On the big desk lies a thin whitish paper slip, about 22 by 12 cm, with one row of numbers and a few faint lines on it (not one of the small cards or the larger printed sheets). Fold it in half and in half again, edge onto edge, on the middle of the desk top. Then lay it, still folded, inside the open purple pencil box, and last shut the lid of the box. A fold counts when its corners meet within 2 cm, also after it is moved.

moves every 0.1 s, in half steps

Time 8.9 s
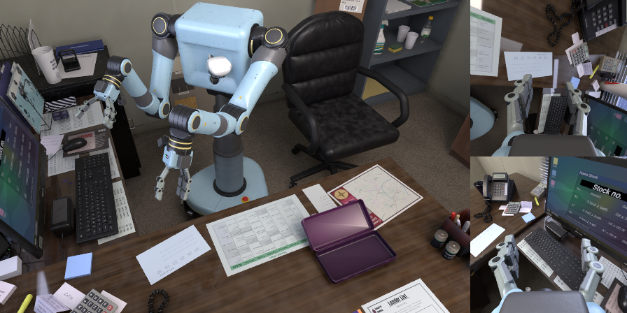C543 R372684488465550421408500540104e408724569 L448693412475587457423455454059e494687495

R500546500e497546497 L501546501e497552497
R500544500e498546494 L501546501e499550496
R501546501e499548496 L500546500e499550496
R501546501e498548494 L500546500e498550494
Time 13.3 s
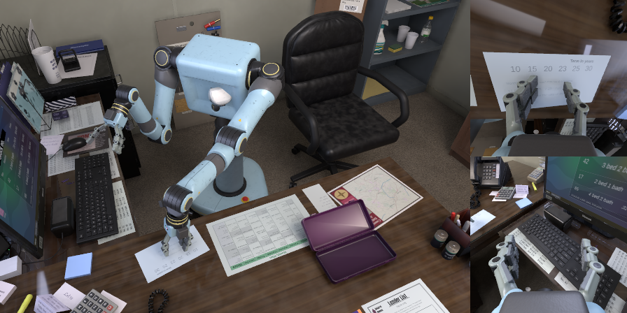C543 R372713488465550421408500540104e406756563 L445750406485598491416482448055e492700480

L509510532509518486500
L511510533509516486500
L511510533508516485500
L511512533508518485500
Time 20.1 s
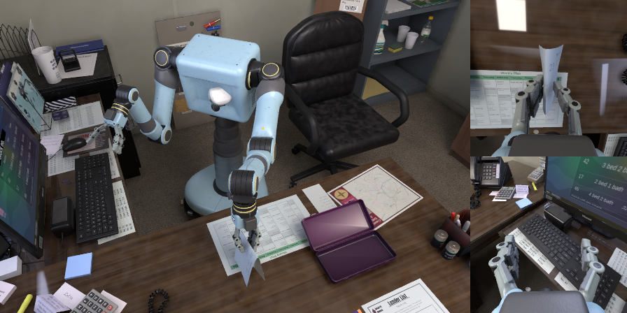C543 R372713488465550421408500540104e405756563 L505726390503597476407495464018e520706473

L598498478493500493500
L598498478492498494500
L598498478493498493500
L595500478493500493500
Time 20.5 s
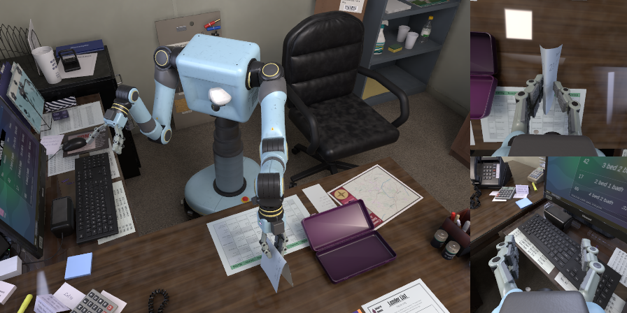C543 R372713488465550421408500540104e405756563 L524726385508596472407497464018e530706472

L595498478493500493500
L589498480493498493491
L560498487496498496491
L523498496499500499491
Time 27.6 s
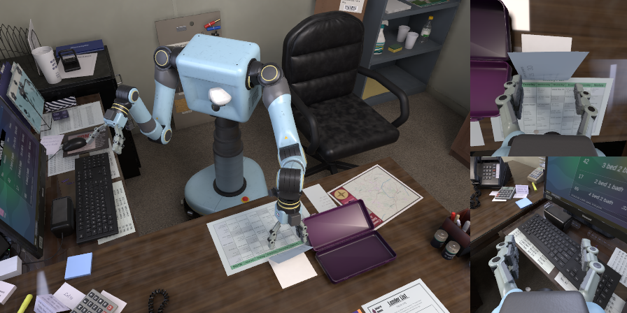C543 R372713488465550421408500540104e406756563 L534736400500597476407491464087e547722480

L496566517519472507500
L498572510528476505500
L503548497531490502500
L502532493524498500500
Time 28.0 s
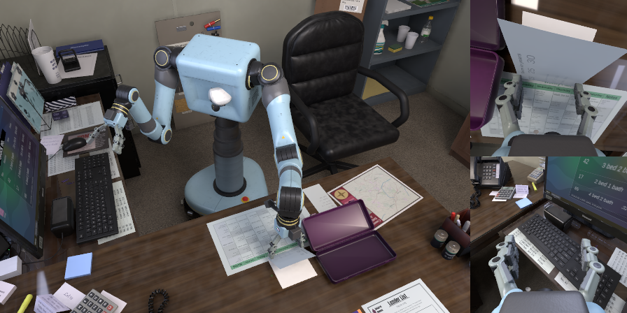C543 R372713488465550421408500540104e406756563 L533748402500600493413496451087e544721479

L503528495516500500500
L504526496
L501522499
L500518500500500500500
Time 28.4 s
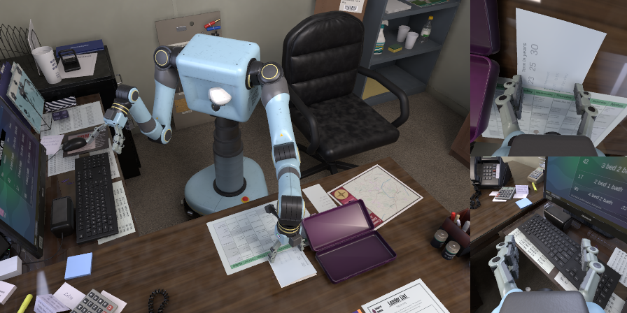C543 R372713489465550421408500540104e406756563 L534752401500600499413500450088e541718477

L500514500
L500494500
L501474499499502501490
L503454495490508501490
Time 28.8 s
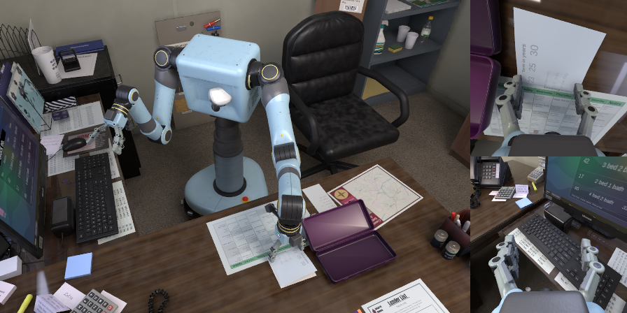C543 R372713488465550421408500540104e406756563 L534751400500600500413500451087e541717476

L505444493480514499490
L505448493479518497484
L505454490482516497500
L503470495487510498500
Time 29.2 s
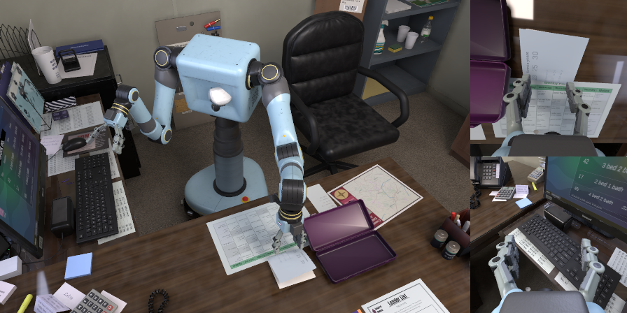C543 R372713488465550421408500540104e405756563 L535740399500599487408495461063e544718477

L501486499
hold
hold
hold
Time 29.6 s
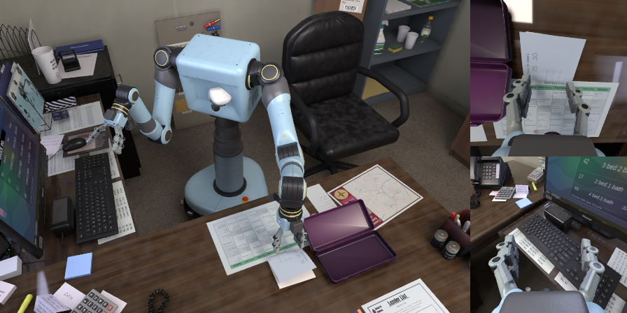C543 R372713488465550421408500540104e406756563 L535739399500599484408494462063e545719478

L502526485511506501500
L506552471523510501500
L505562469524510500500
L506550479518508500500
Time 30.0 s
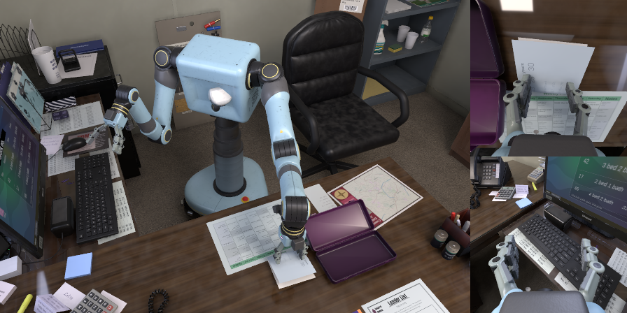C543 R372713488465550421408500540104e406756563 L536748394500600498406499467064e540710473

L503536492
L502526496
L500516500
L500514500500502500494
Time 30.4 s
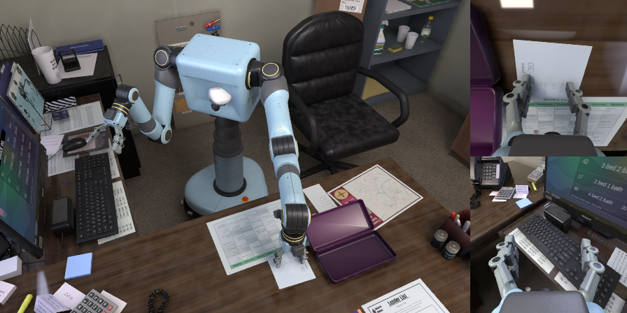C543 R372713488465550421408500540104e406756563 L536751393500600500405500468064e538705472

hold
L500512500
hold
L500514500500500500495
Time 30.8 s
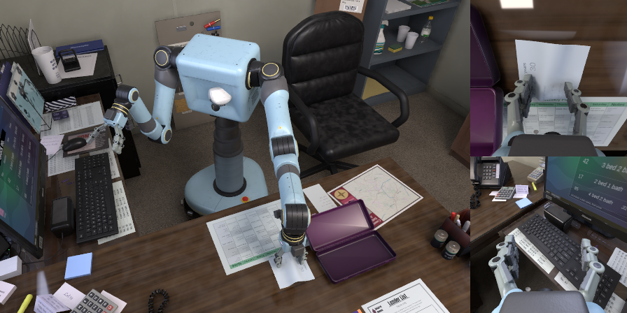C543 R372713488465550421408500540104e406756563 L536751393500600500405500469058e538704472

hold
L501512501501500501497
hold
hold
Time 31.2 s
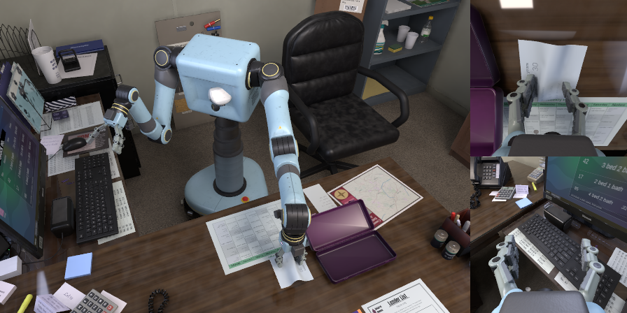C543 R372713488465550421408500540104e406756563 L536751393500600500405500469051e538704472

hold
L501514501500498500509
hold
hold
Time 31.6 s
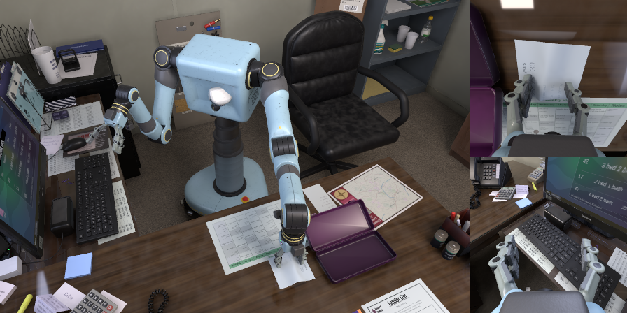C543 R372713488465550421408500540104e406756563 L536751393500600499405500468060e538705472

hold
L501514501501500501507
hold
hold
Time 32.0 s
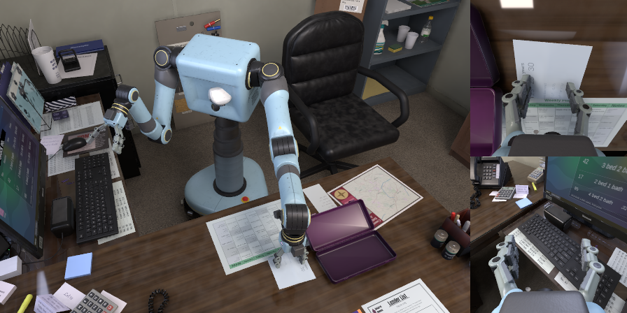C543 R372713488465550421408500540104e406756563 L536751393500600500405500468066e538705472

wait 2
L501510501
L501500501
L500484500
L500464500
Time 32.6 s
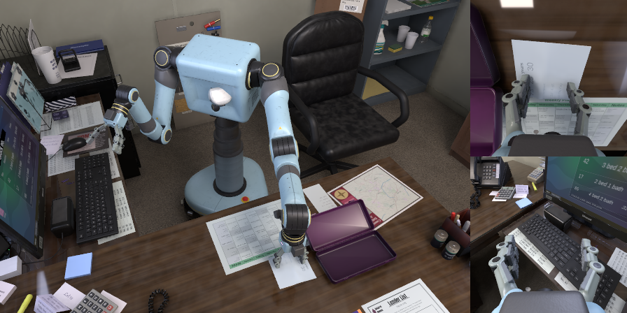C543 R372713488465550421408500540104e406756563 L536751393500600500405500468067e538705472

L501446501
L501452501
L501474501
hold
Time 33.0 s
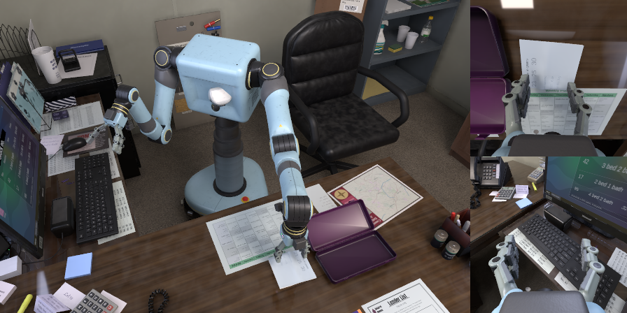C543 R372713488465550421408500540104e406756563 L536742393499600500405499468067e538701471

hold
L499508501500504500485
L497514503500506500470
L498520504500506500500
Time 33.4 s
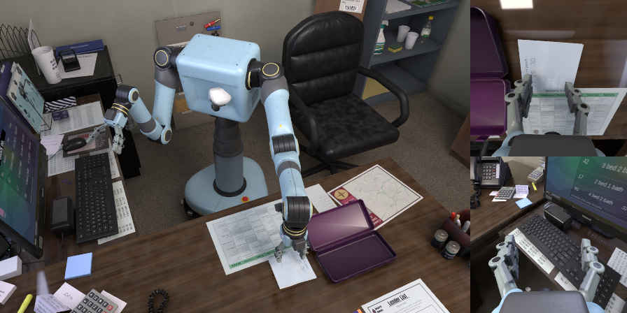C543 R372713488465550421408500540104e406756563 L536744393499600500404499471053e538702471

L500520503500504500500
L501528501
L500534500500502500500
L499532501
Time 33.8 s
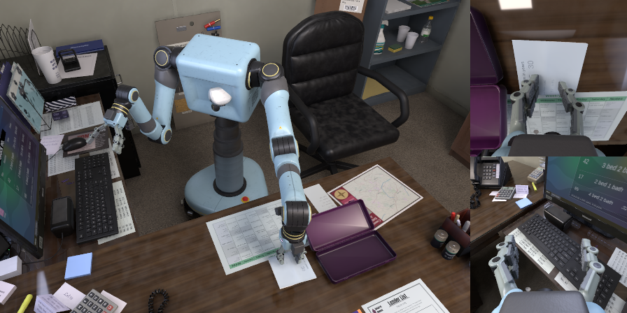C543 R372713488465550421408500540104e406756563 L536749393500600500404500473037e538705472

L500524503
L501512501
R500500500 L501512501500500500497
hold
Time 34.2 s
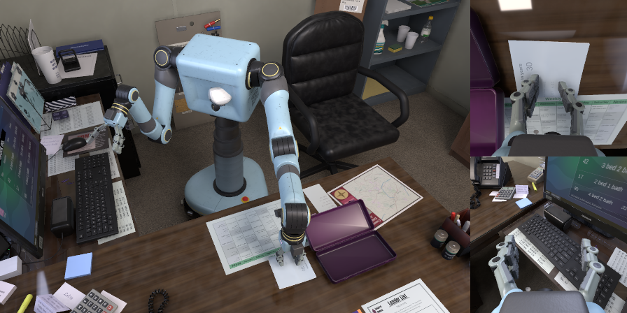C543 R372713488465550421408500540104e406756563 L536751393500600499404500473037e538706472

hold
L500512500503500500497
hold
hold
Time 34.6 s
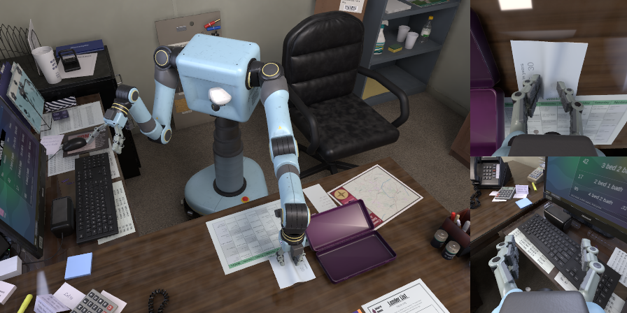C543 R372713488465550421408500540104e405756563 L536751393500600500404500473032e537705472

L501512501500500500497
hold
hold
hold
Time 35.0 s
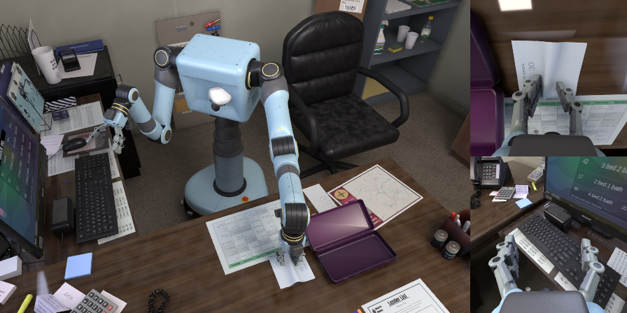C543 R372713488465550421408500540104e405756563 L536751393500600500404500473030e538705472

L501512501501498501507
hold
hold
hold
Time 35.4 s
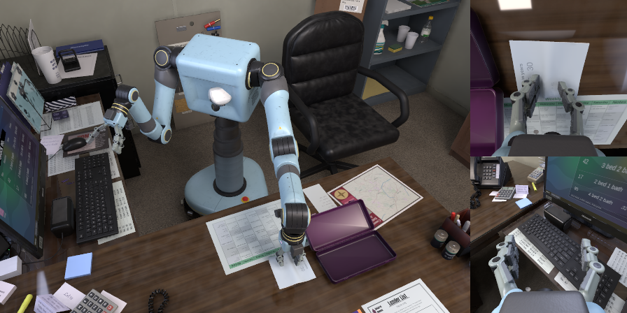C543 R372713488465550421408500540104e405756563 L536751393499600500404499472036e538705472

L501512501501500499506
hold
hold
hold
hold
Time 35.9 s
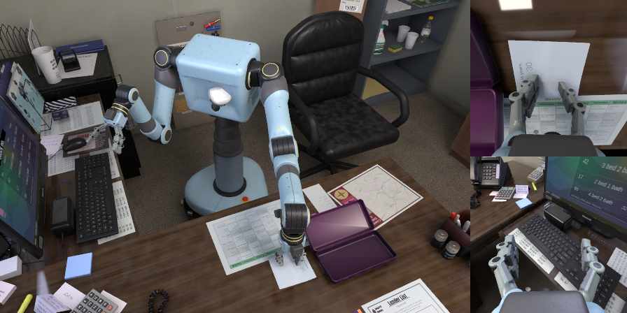C543 R372713488465550421408500540104e405756563 L536751393500600500404500472041e538705472

L501508501
L501500501
L501486501
L501472501500500500490
L501464501
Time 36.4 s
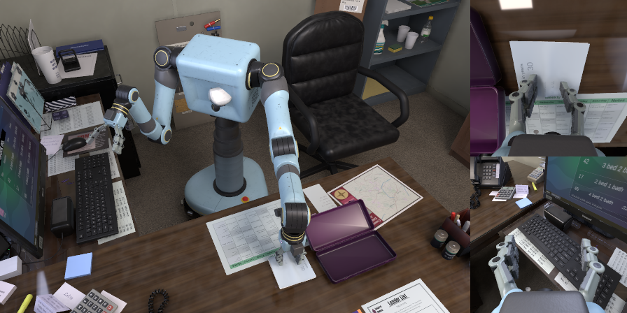C543 R372713488465550421408500540104e405756563 L536749393500600500404500472042e538704472

L501472501500500500480
hold
hold
hold
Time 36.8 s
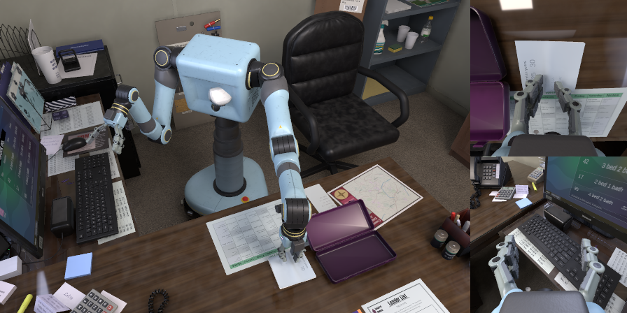C543 R372713488465550421408500540104e405756563 L536745393500600500404500472022e538703471

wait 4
L496518501
L493536501
L494540502
L499528501
